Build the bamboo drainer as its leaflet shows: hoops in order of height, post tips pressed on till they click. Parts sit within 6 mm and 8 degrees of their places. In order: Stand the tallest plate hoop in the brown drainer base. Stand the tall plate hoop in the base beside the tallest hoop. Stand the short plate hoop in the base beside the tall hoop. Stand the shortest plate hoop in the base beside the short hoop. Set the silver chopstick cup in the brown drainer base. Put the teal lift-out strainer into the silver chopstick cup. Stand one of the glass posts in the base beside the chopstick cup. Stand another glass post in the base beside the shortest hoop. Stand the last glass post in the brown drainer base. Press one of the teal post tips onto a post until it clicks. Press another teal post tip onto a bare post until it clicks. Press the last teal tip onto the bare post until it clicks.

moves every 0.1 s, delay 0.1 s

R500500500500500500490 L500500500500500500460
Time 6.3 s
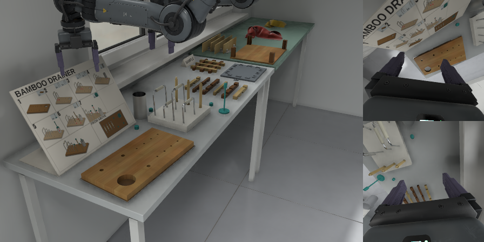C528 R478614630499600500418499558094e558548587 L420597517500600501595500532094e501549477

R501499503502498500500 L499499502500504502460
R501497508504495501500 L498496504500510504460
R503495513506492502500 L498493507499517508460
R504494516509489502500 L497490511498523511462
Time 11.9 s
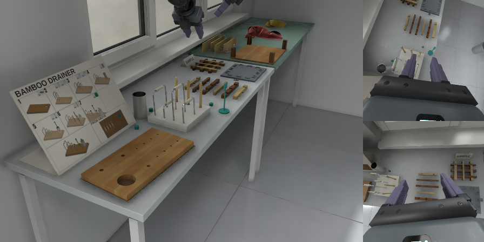C528 R542581667438577518528500596084e641478640 L513583574526577559591500459038e461485482

B507516500
R499500499 B514530500
B520541500
B522547500
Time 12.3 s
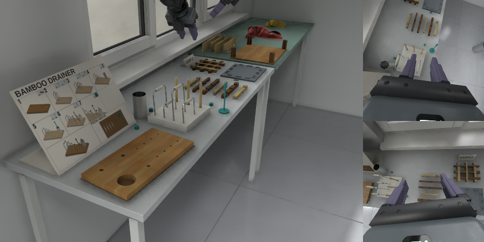C528 R534581662438577518528500596084e635478636 L505583568526577559591500459038e455485477

B522547500
B519541500
B515530500
B508516500
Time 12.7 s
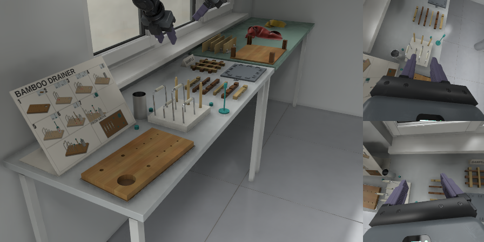C528 R516581648438576518528500596084e617478622 L487583555526577559591500459038e438485464

hold
hold
hold
hold
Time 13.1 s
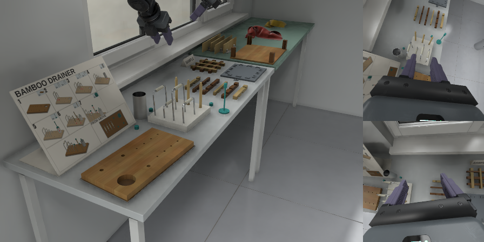C528 R515581647438577518528500596084e613478620 L486583554526577559591500459038e434485461

hold
hold
R500502500 L500502500
R500506500e500506500 L500506500e500506500
R500513500e501513500 L500513500e500513500
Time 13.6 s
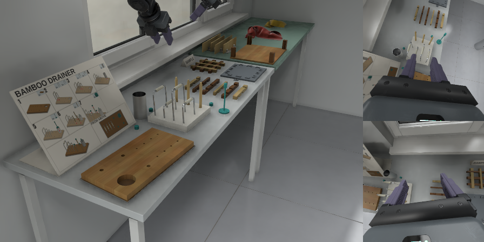C528 R515581647438577518528500596084e613478620 L486583554526577559591500459038e434485461

R500519500e500519500 L500519500e500519500
R500523500e499521501 L500523500e500523500
R500525500e498522501 L500524500e500524500
R500523500e499522500 L500523500e500523500
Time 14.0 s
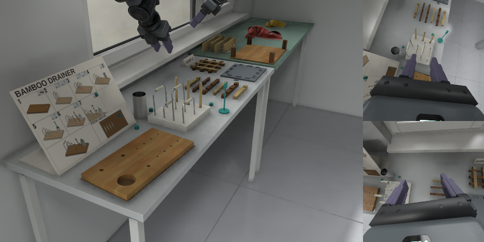C528 R514589647438577518528500596084e613486620 L486591554526577559591500459038e434493462

R500522500e500522500 L500523500e500522500
R501521500e501522500 L500521500e500521500
R500521500e501522500 L500521500e500521500
R500521501e500522500 L500522500e500521500
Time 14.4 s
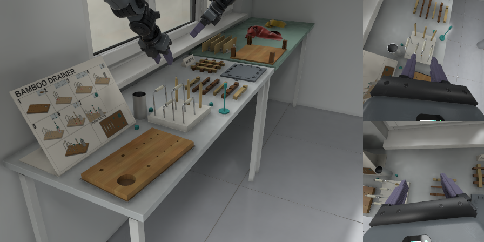C528 R515600647438577518528500596084e613496620 L486602554526577559591500459038e434503462

R500522500e500521500 L500521500e500521500
R500520500e500520500 L500520500e500520500
R500519500e500520500 L500520500e500520500
R500519500e501520500 L500519500e500520500
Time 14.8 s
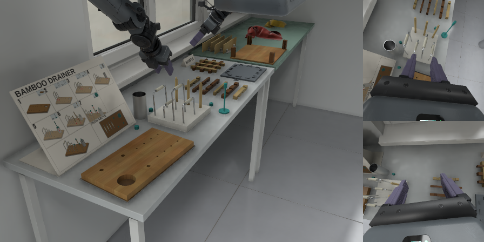C528 R515609647438577518528500596084e612506620 L486611554526577559591500459038e434513462

R500515500e502519499 L500515500e499517499
R500509500e502512499 L499509500
Re500504499
hold
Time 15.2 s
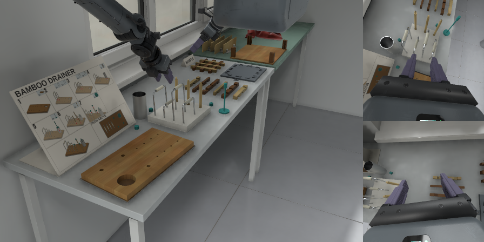C528 R515616647438577518528500596084e613513620 L485618554526577559591500459038e434520461

hold
hold
hold
L507503510500503500500
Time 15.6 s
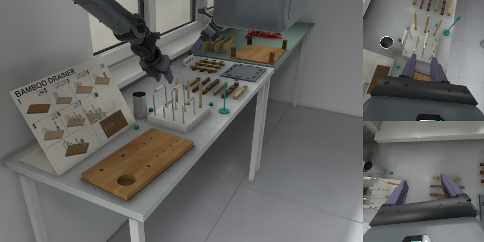C528 R515616647438577518528500596084e613513620 L485618554526577559591500459038e434520461

L514508520500506500500
L519514529500507500500
L520518531500507500500
L517518525500505500500
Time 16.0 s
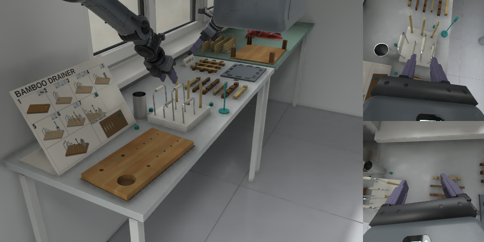C528 R515616647438577518528500596084e613513620 L491621562530577557588500453038e438523470

L510515516
L504509507
hold
hold
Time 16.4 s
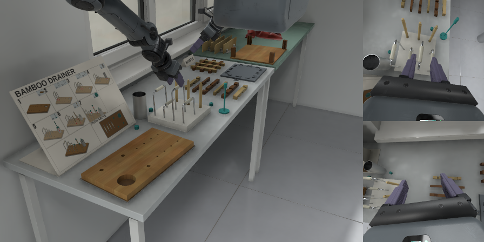C528 R515616647438577518528500596084e613513620 L496628570533577555586500449038e443529478

hold
hold
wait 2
L502506504
L505513509
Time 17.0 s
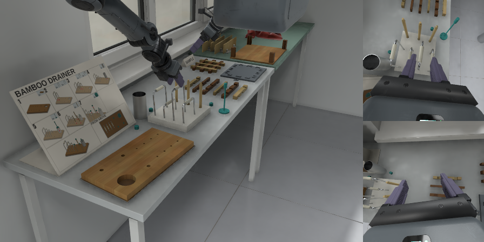C528 R515616647438577518528500596084e613513620 L496628570533577555586500449038e443529478

L508517512
L507517513
L506515511
L505511508
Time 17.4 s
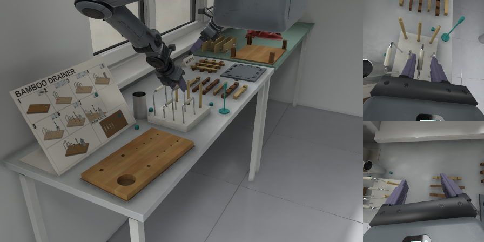C528 R515616647438577518528500596084e613513620 L499635575533577555586500449038e447535483

L502506504
L501502501
hold
L500500500500499500462
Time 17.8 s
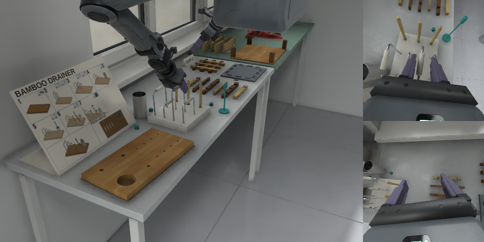C528 R515616647438577518528500596084e613513620 L500637577533577555586500449038e450538485

hold
hold
hold
hold
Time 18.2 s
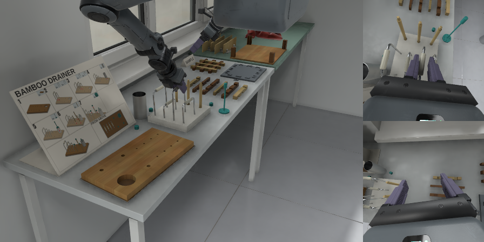C528 R515616647438577518528500596084e613513620 L500637577532577555586500450018e450538485

hold
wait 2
L499489500
L499477499
L499470498e491476498
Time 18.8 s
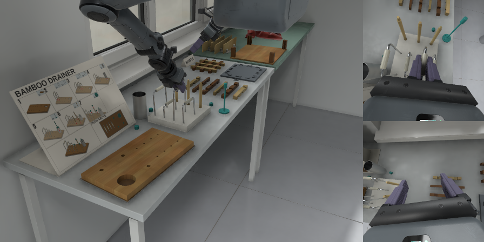C528 R515616647438577518528500596084e613513620 L500636577532577556586500450016e449536485

L500469496500500500500
L498478493500494500500
L496489491500488500500
L496495488500485500500
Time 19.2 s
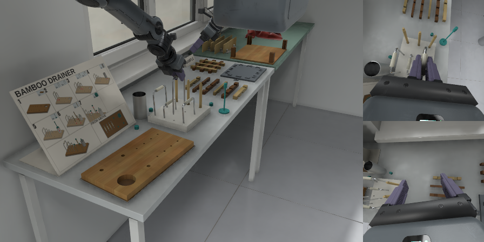C528 R514616647438576518528500596084e613513620 L499624575530577557588500453016e445528482

L495499486500483500500
L493501485500482500500
L493501484500482500500
L493501483500482500500
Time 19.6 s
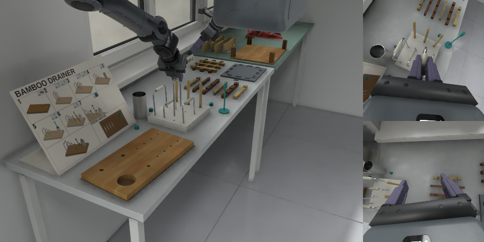C528 R515616647438577518528500596084e613513620 L496623569515577562597500477016e442530477

L494501483500482500500
L494502483500482500500
L494502482500482500500
L493502482500481500500
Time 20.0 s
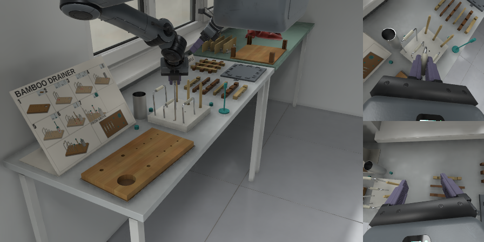C528 R515616647438577518528500596084e613513620 L494623561497577564600500505016e441534472

L493501482500481501500
L494501482500482501500
L494502482500482500500
L493502481500482500500
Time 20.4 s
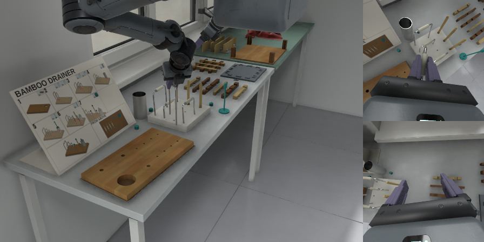C528 R515616647438577518528500596084e613513620 L491624553479576561594500533016e442543468

L494502482500482500500
L494502482500482500500
L495502481500482500500
L494502480500482500500
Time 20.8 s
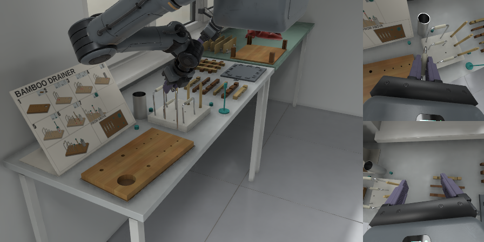C528 R515616647438577518528500596084e613513620 L488624545463577553582499558016e449561459

L494502481500482501500
L495504483500482501500
L496506486500484500500
L497511490500491500500
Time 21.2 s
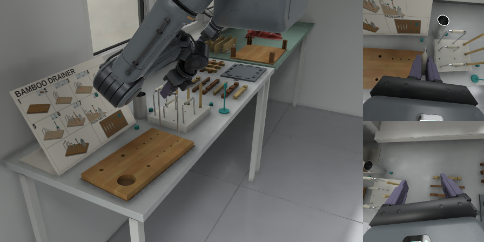C528 R515616647438577518528500596084e613513620 L485625536450576541563499578016e464580447

L498515494499497501500
L498510497
hold
L501500499500500499500
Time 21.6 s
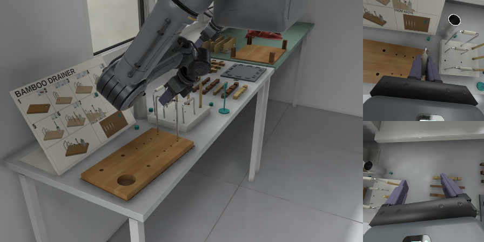C528 R514616647438577518528500596084e613513620 L484630533446576536556500583016e465581447

hold
hold
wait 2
L500501501500500501500
L499503501501500502500
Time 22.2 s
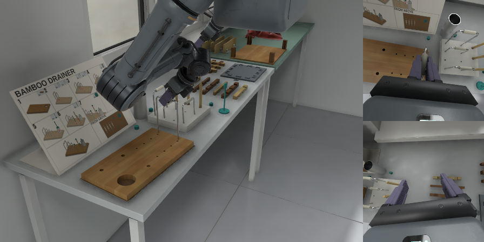C528 R515616647438577518528500596084e613513620 L485630533447577536556500583016e465581446

L499504501
L500504501
L501505500
L501500500500500500500
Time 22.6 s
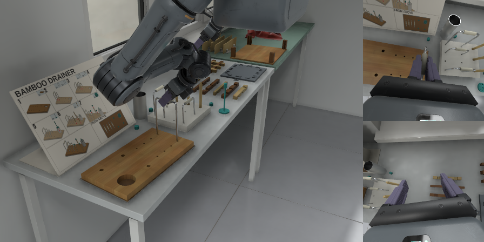C528 R514616647438577518528500596084e613513620 L484631534445575537556500583015e463579449

L501503497499500500500
hold
hold
hold
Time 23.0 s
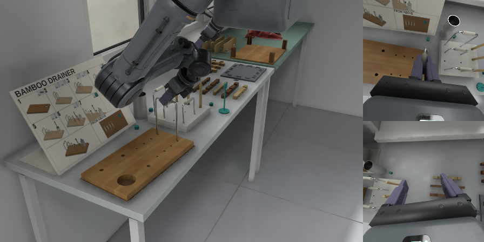C528 R515616647438577518528500596084e613513620 L484630534445575536555500583012e464580448

hold
L502500497
L503497496
hold
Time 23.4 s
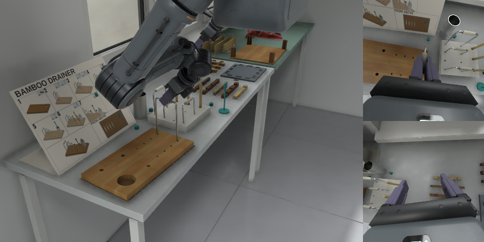C528 R515616647438577518528500596084e613513620 L485630533445575536556500583012e464580447

hold
hold
hold
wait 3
L501491500
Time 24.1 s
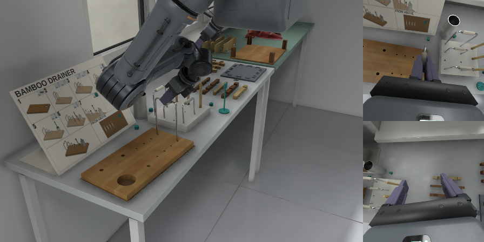C528 R515616647438577518528500596084e613513620 L485630533445575536556500583012e465580447

L501485500500501500500
L501494499
L501505499499500501500
hold
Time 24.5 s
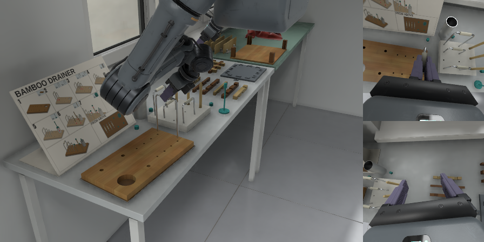C528 R515616647438577518528500596084e613513620 L485627532445575536556501583012e467582444

L501502500
hold
hold
hold
hold
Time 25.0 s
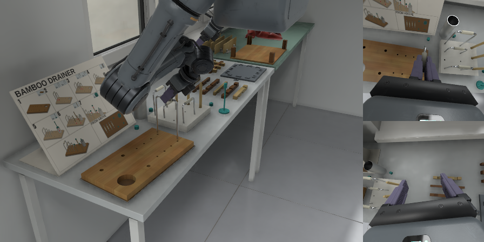C528 R515616647438577518528500596084e613513620 L486628532445576536556502583012e467582445

hold
L500501500
L500503500
L500504500
L499504500
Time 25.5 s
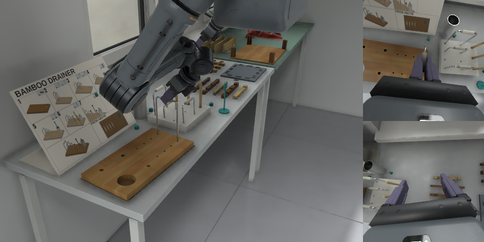C528 R515616647438577518528500596084e613513620 L486629532445576536556502583012e466582446

L500505500
L500505500
L500505500
L500505500
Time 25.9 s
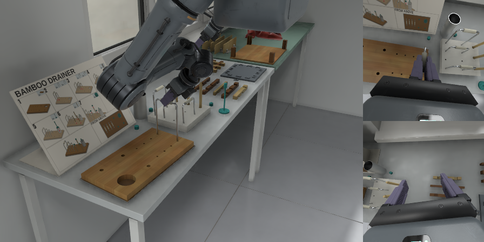C528 R515616647438577518528500596084e613513620 L485631532445575536556501583012e465580447

L500504500
L500504500
L500505500
L500505500
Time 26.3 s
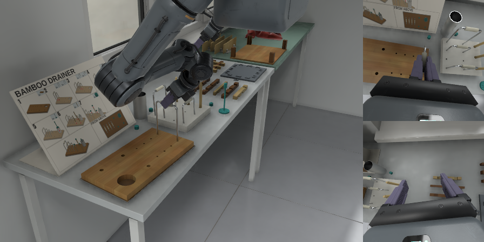C528 R515616647438577518528500596084e613513620 L486633532445576536556501583012e463579449

L500504500
hold
hold
L500501501500500500513
L501500502
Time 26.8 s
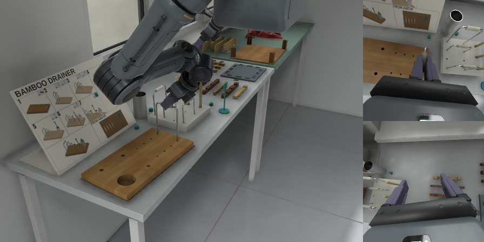C528 R515616647438577518528500596084e613513620 L486634532445575536556502583012e463578450

L501500502
hold
hold
hold
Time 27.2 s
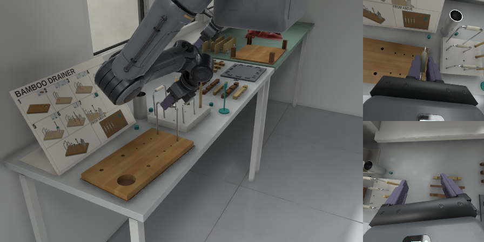C528 R515616647438577518528500596084e613513620 L486634533445575536556502583025e463579450

hold
hold
hold
L507491496
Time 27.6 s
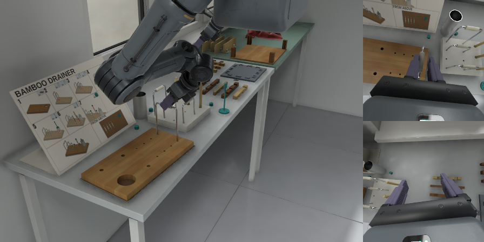C528 R515616647438577518528500596084e613513620 L486634533445575536556502583025e463578451

L513482492500500500513
L517477491499502500500
L515476495500504500500
L507484504500509500500
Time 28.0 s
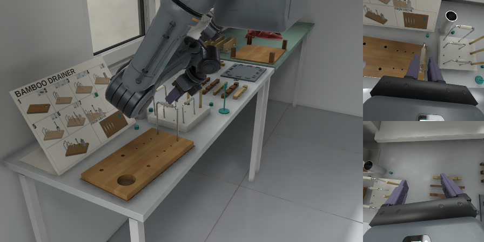C528 R515616647438577518528500596084e613513620 L492626530446576537558502582025e470584445

L498493513500515500500
L493499520501518500500
L492501522500518500500
L492501520499516500500
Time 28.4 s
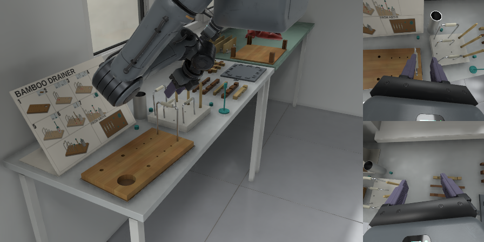C528 R515616647438577518528500596084e613513620 L491623537456575549575501566038e462578448

L493502517499514499500e457431540
L492503516500514499500e465425535
L492503518500516499500e476428530
L492502520499518499500e486438524
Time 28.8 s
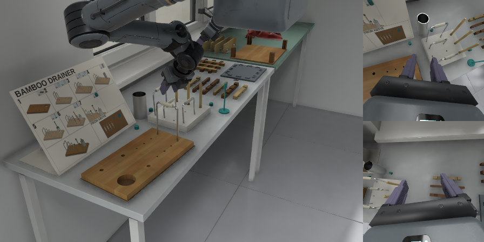C528 R514616647438577518528500596084e613513620 L487624545468575557588502548038e444549465

L492502521499518499500e492451517
L492502521500518499500e495466508
L493501520500519499500e495484496
L493501520500519499500e494495490
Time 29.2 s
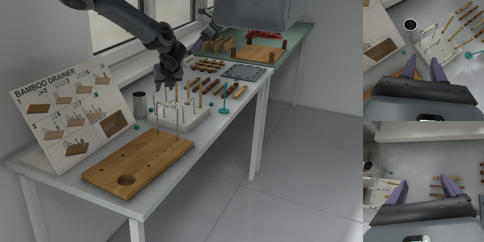C528 R515616647438577518528500596084e613513620 L483625554484576563598502522038e440528473

L492501521501518499500e495502489
L492501521501518499500e497506491
L493502520500518499500e499508494
L493503519500518499500e501505500
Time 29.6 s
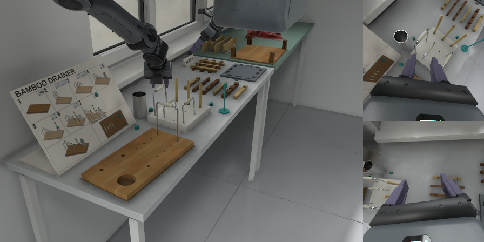C528 R515616647438577518528500596084e613513620 L480626563503576565600501494038e438527469

L492502519500518500500e503499507
L492501519500518500500
L493502518500518499500
L495506518500517499500
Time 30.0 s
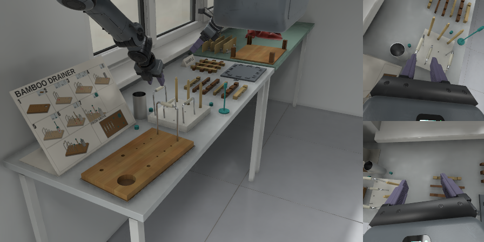C528 R514616647438577518528500596084e613513620 L476627571521576561594501466038e439528472

L497509519500514500500
L501512518500510500500
L503513516
L504511511
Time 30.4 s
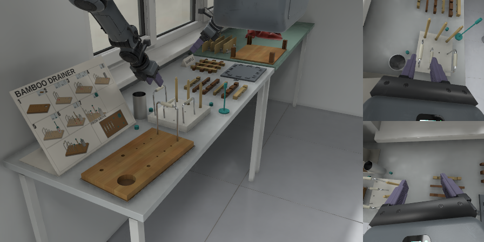C528 R515616647438577518528500596084e613513620 L475631579533576556586500449038e444530480

hold
L500501501
hold
hold
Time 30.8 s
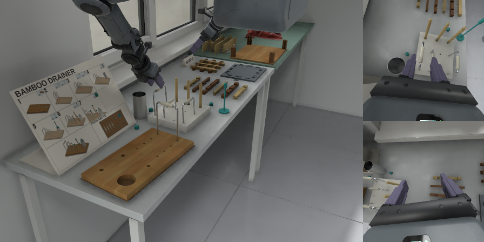C528 R514616647438577518528500596084e613513620 L476633581533576556586500449038e447533483

hold
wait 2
L503507504
L506514509
L508517512
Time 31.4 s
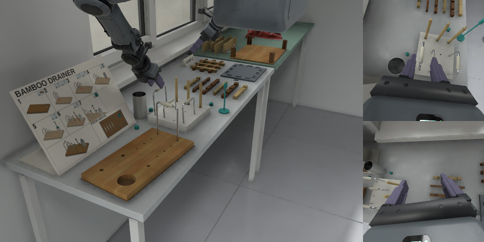C528 R514616647438577518528500596084e613513620 L476635582533576556586500449038e448534484

L507517513e515522508
L506515511e514522505
L505512507500500500500e512515506
L503506504e506507502
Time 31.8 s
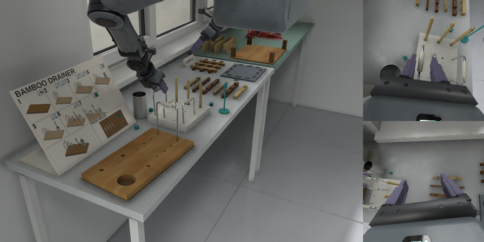C528 R515616647438577518528500596084e613513620 L480642587533576556586500449038e454542488

hold
hold
L499500500500500500462
hold
